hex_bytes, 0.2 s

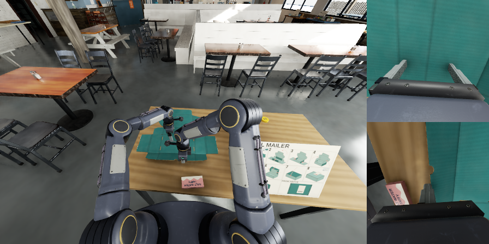R -2 697 346, 0 99 -14, 4 14 99, 0. L -84 727 578, 10 99 0, 0 0 -100, 110. Base. Head 0 46. Camera 743, 0 72 70, 100 0 0

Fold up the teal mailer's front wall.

80488574C7D6809816FEF8007FB7FE800800800000800800800800800
